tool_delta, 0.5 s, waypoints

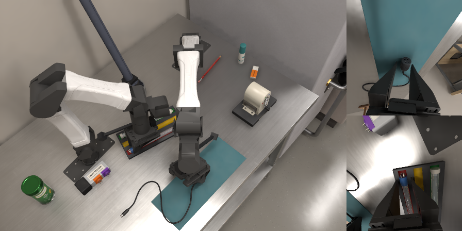R -219 961 489, -6 99 -8, -50 4 86, 32. L 9 965 374, -4 92 -38, 69 -25 -68, 35. Camera 985, -7 84 54, 100 8 0

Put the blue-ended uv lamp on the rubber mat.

R500500499500500500481 L498502496499499500481
